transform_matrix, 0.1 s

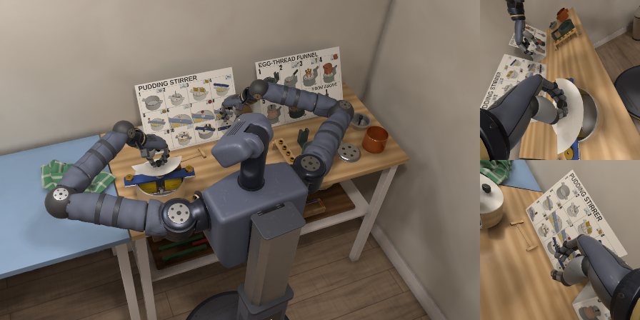R 540 -185 203, 0 0 -100, 86 50 0, 25, tips 15 27 125, 24 67 126, 6 66 126, -10 40 66, -21 39 60. L 428 160 214, 0 0 -100, -17 98 -1, 14, tips 16 -33 124, 24 -60 125, 6 -62 125, -10 -43 56, -22 -41 51. Base. Camera -761 517 1520, 60 -35 -72, -45 -89 6
right matrix: -0.503 0.864 -0.003 0.540 0.864 0.503 0.001 -0.185 0.002 -0.002 -1.000 0.203; gripper: 0.025; thumb: 0.015 0.027 0.125; index: 0.024 0.067 0.126; middle: 0.006 0.066 0.126; ring: -0.010 0.040 0.066; little: -0.021 0.039 0.060
left matrix: -0.985 -0.175 0.004 0.428 -0.175 0.985 -0.004 0.160 -0.004 -0.005 -1.000 0.214; gripper: 0.014; thumb: 0.016 -0.033 0.124; index: 0.024 -0.060 0.125; middle: 0.006 -0.062 0.125; ring: -0.010 -0.043 0.056; little: -0.022 -0.041 0.051
base: 0.000 0.000 0.000

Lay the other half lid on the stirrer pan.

right matrix: -0.503 0.865 -0.003 0.540 0.865 0.503 0.000 -0.185 0.001 -0.002 -1.000 0.203; thumb: 0.016 0.026 0.125; middle: 0.006 0.067 0.126
left matrix: -0.992 -0.127 -0.016 0.417 -0.127 0.992 -0.003 0.159 0.016 -0.001 -1.000 0.178; gripper: 0.001; thumb: 0.016 -0.041 0.122; index: 0.023 -0.056 0.124; middle: 0.006 -0.058 0.124; ring: -0.011 -0.043 0.056; little: -0.022 -0.041 0.052
